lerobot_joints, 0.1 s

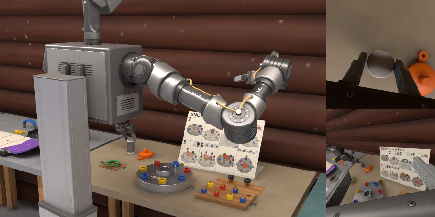R joints -16 68 53 109 -66 38 -105, 433 -472 535, 60 76 -23, 76 -64 -14, 110. L joints 76 37 -124 79 -28 -28 -40, 624 360 83, 49 10 -87, 19 -98 0, 49. Torso joints 928. Base. Camera -961 -1136 788, 76 60 -23, 62 -79 -1
{"right_j1.pos": -15.6, "right_j2.pos": 68.1, "right_j3.pos": 52.9, "right_j4.pos": 108.7, "right_j5.pos": -65.6, "right_j6.pos": 37.7, "right_j7.pos": -105.2, "right_grip.pos": 100, "left_j1.pos": 75.9, "left_j2.pos": 36.7, "left_j3.pos": -124.0, "left_j4.pos": 79.5, "left_j5.pos": -27.9, "left_j6.pos": -28.2, "left_j7.pos": -39.7, "left_grip.pos": 45, "t1.pos": 928.2, "forward.pos": 0.0, "left.pos": 0.0, "turn_left.pos": 0.0}

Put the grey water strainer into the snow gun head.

{"right_j1.pos": -15.6, "right_j2.pos": 68.1, "right_j3.pos": 52.9, "right_j4.pos": 108.7, "right_j5.pos": -65.6, "right_j6.pos": 37.7, "right_j7.pos": -105.2, "right_grip.pos": 100, "left_j1.pos": 75.7, "left_j2.pos": 36.6, "left_j3.pos": -124.0, "left_j4.pos": 79.3, "left_j5.pos": -27.8, "left_j6.pos": -28.2, "left_j7.pos": -39.7, "left_grip.pos": 35, "t1.pos": 928.1, "forward.pos": 0.0, "left.pos": 0.0, "turn_left.pos": 0.0}
